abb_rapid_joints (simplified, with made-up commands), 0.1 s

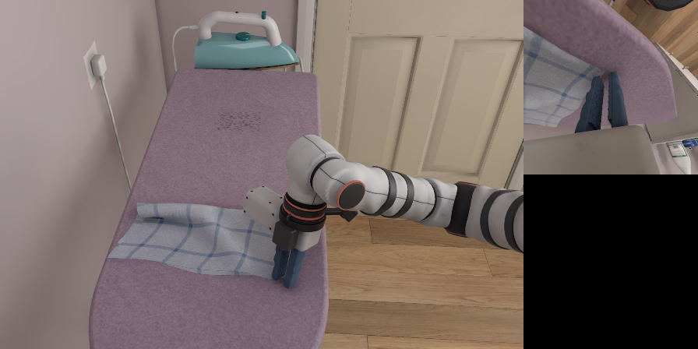R joints 12 51 122 68 -108 -18, 406 -292 896, 14 20 -97, -76 65 3, 14. Torso joints 722. Camera 418 246 1562, 4 -76 -64, -100 -6 0
MoveAbsJ [12.3,51.2,121.8,68.3,-107.7,-18.0], v10, fine, tool0;
g_MoveTo 13.7;
Set_torso [721.8];

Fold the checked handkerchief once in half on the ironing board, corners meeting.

MoveAbsJ [12.2,52.0,124.6,68.5,-108.7,-20.0], v150, fine, tool0;
